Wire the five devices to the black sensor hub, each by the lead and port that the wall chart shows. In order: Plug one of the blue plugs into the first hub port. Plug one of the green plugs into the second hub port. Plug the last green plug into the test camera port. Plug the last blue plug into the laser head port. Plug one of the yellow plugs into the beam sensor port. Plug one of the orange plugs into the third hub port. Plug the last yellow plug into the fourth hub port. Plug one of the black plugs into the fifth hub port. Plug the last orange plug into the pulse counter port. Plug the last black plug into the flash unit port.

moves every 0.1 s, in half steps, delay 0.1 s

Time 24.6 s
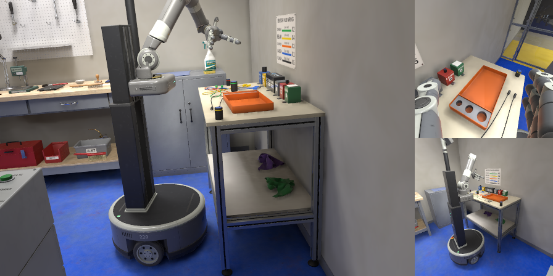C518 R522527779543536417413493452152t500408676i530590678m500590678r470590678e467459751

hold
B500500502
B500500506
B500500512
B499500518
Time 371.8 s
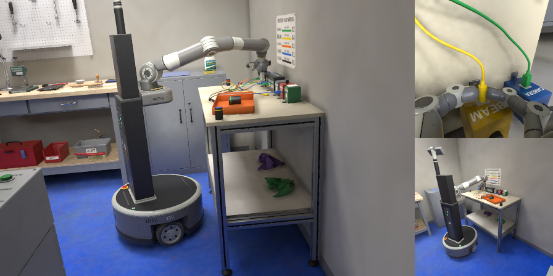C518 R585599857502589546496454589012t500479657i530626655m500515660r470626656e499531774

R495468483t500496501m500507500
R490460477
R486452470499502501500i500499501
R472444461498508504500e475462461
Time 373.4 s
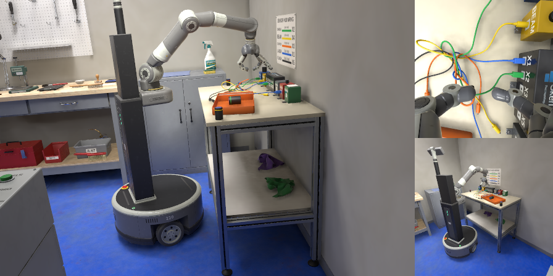C518 R563575814499598520600501499026t500474658i530625656m500523660r470625657e473495763

R492500447488564514500
R494500446487564512500e490490507
R496502446485566511500e493492507
R498504445486572508500e494490511
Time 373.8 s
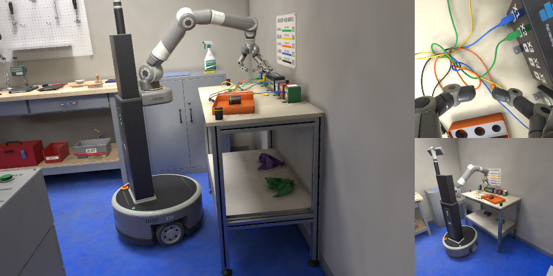C518 R561576802497599512586508450026t500474658i530625656m500523660r470625657e470492765

R501506445484576506500e495492515
R504510442480584505500e502496517
R509512442479592503500e506502519
R516518441479596501500e516508520
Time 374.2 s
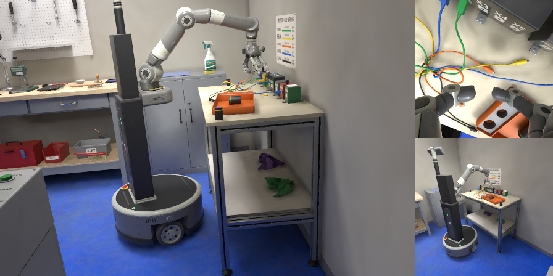C518 R562577789496600500538502408026t500474658i530625657m500523660r470625657e469490768

R526526443479594498500e526518519
R545542442479582495500e543536514
R559562440483566494500e558558507
R556564454490538495500
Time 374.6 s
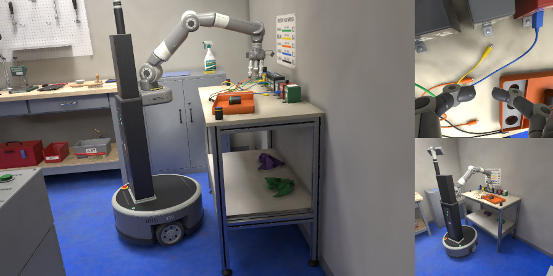C518 R569585776494599489472487405026t500474658i530625657m500523660r470625657e476495772

R539552472496512498500
R522534485
R514524492500498497500
R507514496
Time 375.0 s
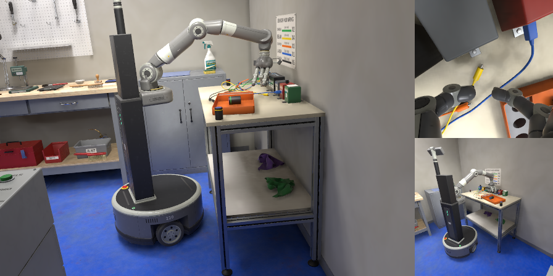C518 R577595769494599486461485409026t500474658i530625657m500523660r470625657e485506772

hold
hold
hold
R503510500
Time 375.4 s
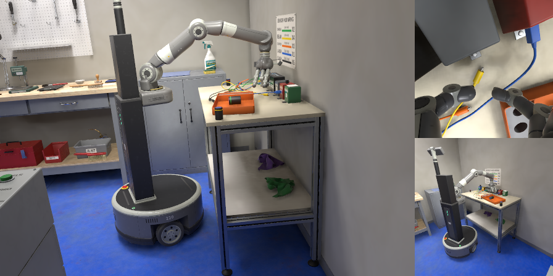C518 R578597769495599486461485409026t500474658i530625657m500523660r470625657e485507771

R506522500500498500500
R508530500500496500500
R507532502500496500500
R504532502
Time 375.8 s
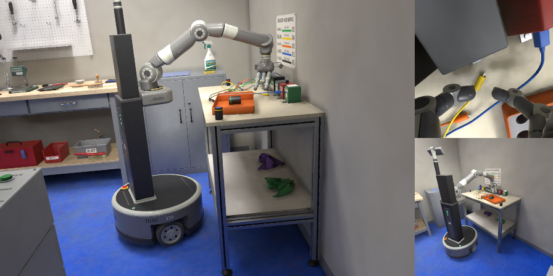C518 R579602769495599486463485408026t500474658i530625657m500523660r470625657e487509771

R503528500500498500500
R503524500500496500500
R501518501
R500514500
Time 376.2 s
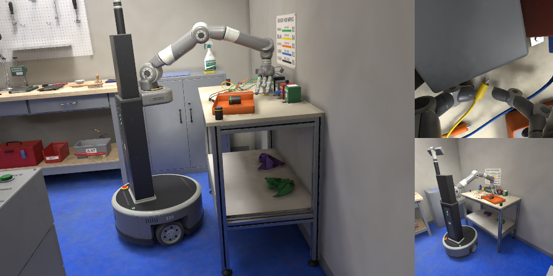C518 R580608769495599486465485407026t500474658i530625657m500523660r470625657e489512771

R500508500
hold
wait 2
Rt500504501m500495500
hold
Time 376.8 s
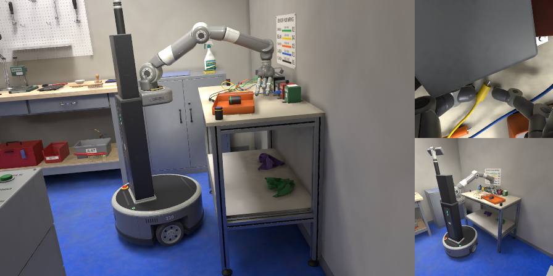C518 R580609770495599487465486407025t500475657i530625657m500523660r470625657e489512771

Rt500504501m500495500
R500504497t500503501m500495500
Rm500495500
Rt500503501m500495500
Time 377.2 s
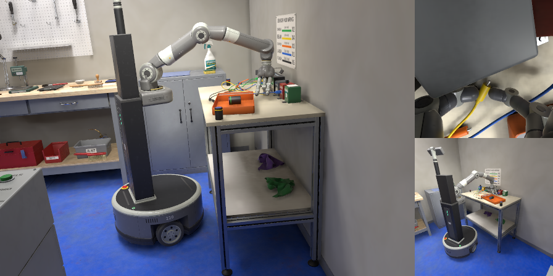C518 R580609770495599487465486407014t500480657i530625657m500517660r470625657e489512771

Rt500502499i500499501m500494497r500499501
Rt500510495i500496504m500483490r500496503
Rt500516491i500493506m500474483r500492506
Ri500492506m500477485r500493506
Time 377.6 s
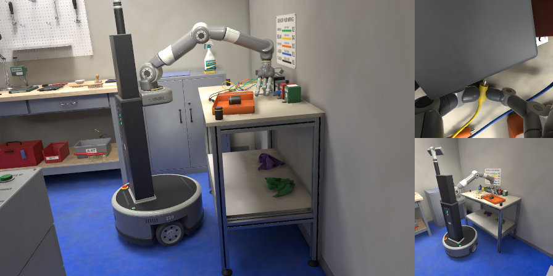C518 R580609769495599486465486407007t500482657i530623658m500513658r470622659e489512771

Rt500515492i500492506m500476485r500492506
Rt500516491i500492506m500475484r500492506
Ri500492505m500474483r500492506
Rt500517490i500492505m500473482r500492505
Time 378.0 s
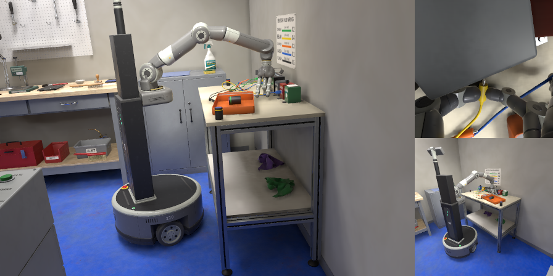C518 R580609769495599486465485407006t500483657i530614665m500512659r470612667e489512771

Rt500518490i500492505m500472481r500492505
Rt500518489i500492505r500495503
Ri500492505m500471480r500494503
Rt500518489i500492504
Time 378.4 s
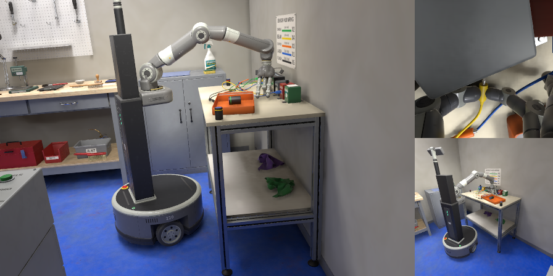C518 R580609769495599486465485408006t500483657i530607670m500512660r470604672e489512771

Ri500492504r500496502
Ri500493504r500496502
hold
Ri500495503r500497501
Ri500494503r500497501
Ri500514492r500516491
Ri500517489r500518490
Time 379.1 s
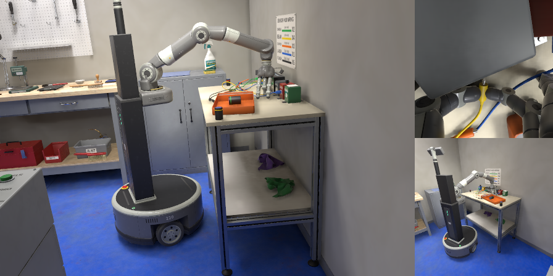C518 R580609769495599486465485408006t500483657i530599674m500512660r470596676e489512771

Ri500517489r500517489
R500504500i500515488r500515489
Rr500514489
Ri500508494
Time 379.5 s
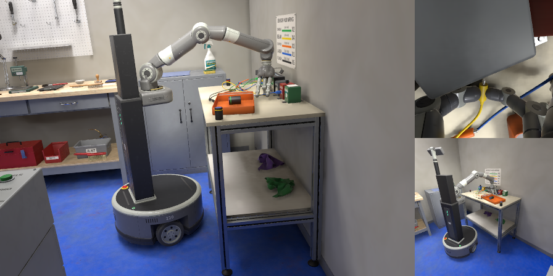C518 R580609769495599486465485408006t500483657i530618662m500512660r470617664e489512771

hold
Ri500502499
hold
hold
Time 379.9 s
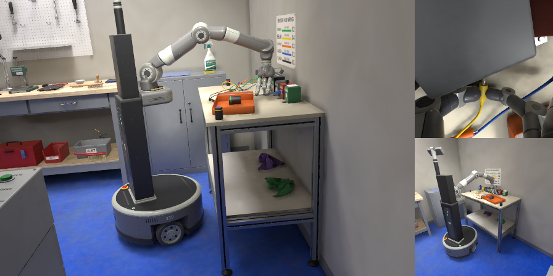C518 R580609769495599486465485408006t500483657i530626656m500512660r470625657e489512771

hold
R497496500
R497486500
R494472500
R490462498
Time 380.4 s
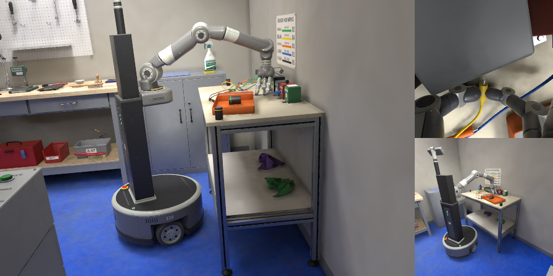C518 R580608769495599486465485407006t500483657i530626656m500512660r470625657e489511771

R483450494e480472494
R475440488500506500500e472464490
R450444473500530503500e462456489
R428458460500556503500
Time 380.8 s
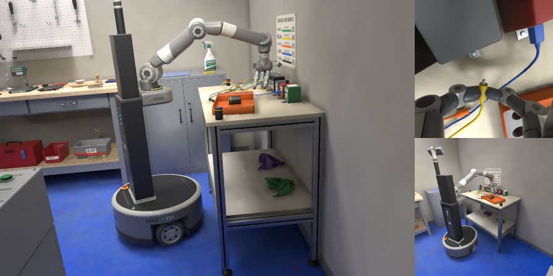C518 R576597768495599486463485408006t500483657i530626656m500512660r470625657e484505770

R417476457503570503500
R411492465503576503500
R410502474503576503500
R412504481504574504500
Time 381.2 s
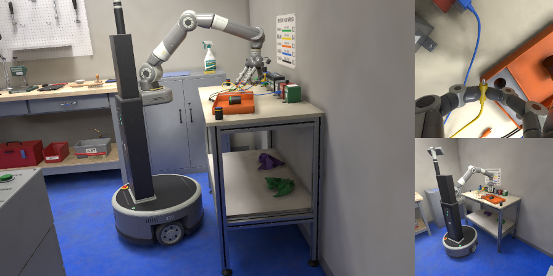C518 R558591760489599491424486437006t500483657i530626656m500512660r470625657e472493767

R411506484503570503500e447460492
R413508491503566503500e442462496
R417514495504560502500e448466502
R427520497504550502500e456474505
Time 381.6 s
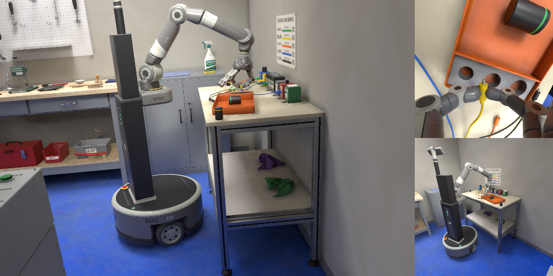C518 R538592756486599501402486486006t500483657i530626656m500512660r470625657e459483767

R446526498501530501500e473484503
R466530499500512503500
R482526501
R492520500
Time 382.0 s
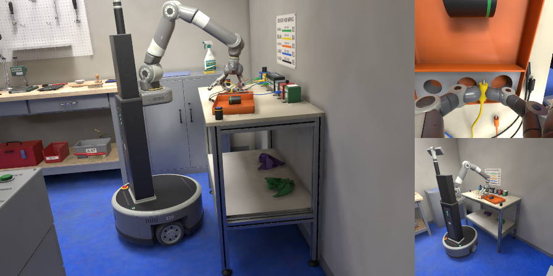C518 R526598756486599506402486511006t500483657i530626655m500512660r470625657e452479767

R497514500
R497510500
hold
R499504501
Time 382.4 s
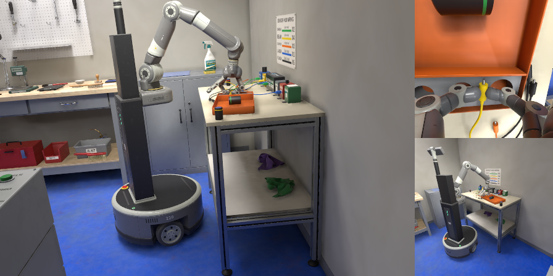C518 R525601756486599506402485511006t500483657i530626655m500512660r470625657e453479767

hold
hold
hold
hold
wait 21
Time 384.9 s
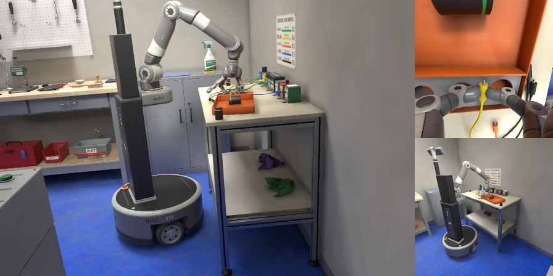C518 R525601756486599506402485511006t500483657i530626655m500512660r470625657e453479767

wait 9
Rt500511494m500481489
Rt500502499m500496499r500501500
Rt500499500m500501500
Rt500497500m500502500
Rt500496500m500503500
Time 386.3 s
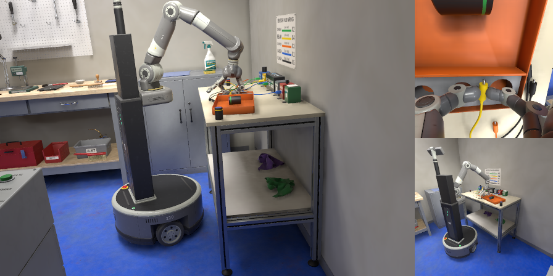C518 R525601756486599506402485511008t500482657i530626655m500513660r470624658e453479767

Rt500495500m500506500r500501499
Rt500495500i500499501m500506500
Rt500495501
Rm500501500
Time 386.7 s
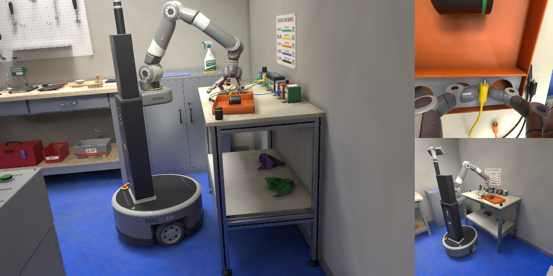C518 R525601756486599506402485511017t500478657i530626656m500519660r470623658e453480767

Ri500499501
Rt500498502
hold
R500498500r500502498
